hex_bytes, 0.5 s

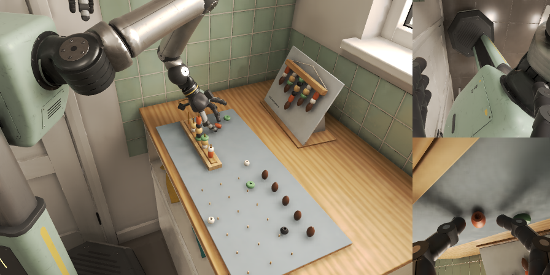R 42 696 955, 57 82 -10, 24 -4 97, 39, tips 0 -29 145, 23 102 129, 0 27 146, -23 102 129. L -309 247 818, -7 98 -21, 38 -17 -91, 126, tips 0 76 145, 23 -74 147, 0 -74 147, -23 -74 147. Camera 728, 1 63 78, 100 -1 0

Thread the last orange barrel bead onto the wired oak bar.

8147DE844800800801DE58008A47FD8008008008007638018008008007F7801800800800801000800800800800800800800800800800800800
